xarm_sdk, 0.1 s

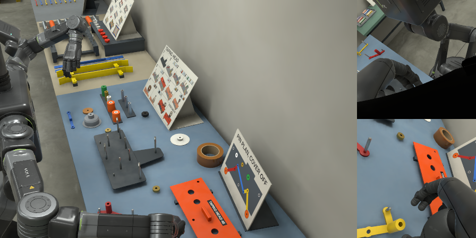R 378 -554 104, 1 0 -100, 58 81 1, 48, tips 15 16 124, 24 78 125, 6 79 125, -10 40 66, -22 39 60. L 254 372 278, -9 5 -99, 42 91 0, 38, tips 15 -21 124, 24 -73 125, 7 -74 125, -10 -41 66, -21 -39 59. Base. Camera 128 -1243 1063, 32 76 -56, 92 -38 1
right.set_servo_cartesian([378.4, -553.8, 103.6, 179.6, 0.2, 144.4])
right.set_gripper_position(425)
right.move_thumb(15.1, 15.6, 124.4)
right.move_index(23.7, 78.4, 125.3)
right.move_middle(6.2, 78.7, 125.4)
right.move_ring(-9.7, 39.9, 66.1)
right.move_little(-21.7, 39.4, 59.8)
left.set_servo_cartesian([254.3, 372.0, 278.3, 179.8, -6.1, 155.2])
left.set_gripper_position(334)
left.move_thumb(15.1, -20.6, 124.2)
left.move_index(23.8, -73.1, 125.1)
left.move_middle(6.8, -73.6, 125.3)
left.move_ring(-9.5, -40.6, 66.1)
left.move_little(-20.8, -39.1, 59.3)
base.move(0.0, 0.0, 0.0)

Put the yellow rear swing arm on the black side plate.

right.set_servo_cartesian([379.0, -553.7, 99.3, 179.6, 0.3, 144.5])
right.set_gripper_position(431)
right.move_thumb(15.1, 15.3, 124.4)
right.move_index(23.7, 78.3, 124.6)
right.move_middle(5.6, 78.6, 125.4)
right.move_ring(-9.7, 40.2, 66.7)
right.move_little(-21.6, 39.4, 60.5)
left.set_servo_cartesian([244.0, 378.9, 268.8, 179.9, -6.7, 150.0])
left.set_gripper_position(333)
left.move_thumb(15.3, -20.9, 124.2)
left.move_index(23.8, -73.2, 125.1)
left.move_middle(6.9, -73.7, 125.4)
left.move_ring(-9.8, -40.0, 66.5)
left.move_little(-21.0, -39.0, 59.5)
base.move(0.1, 0.0, 0.0)
